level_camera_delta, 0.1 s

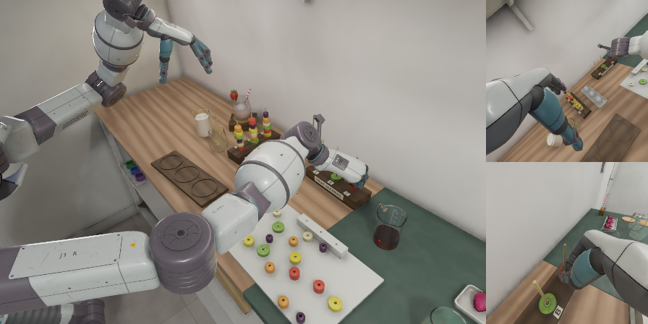R 270 677 751, 32 87 37, 76 0 -65, 0, tips 25 45 152, 25 68 154, 9 56 78. L -217 356 954, 0 100 0, -95 0 -32, 119, tips 21 14 152, 30 -130 154, 6 -130 154. Base. Camera 756, -7 60 80, 99 11 0

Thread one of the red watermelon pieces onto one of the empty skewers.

R501525502499500501500t498510497i501492497m500499501 L503502501500500500500 B500500500
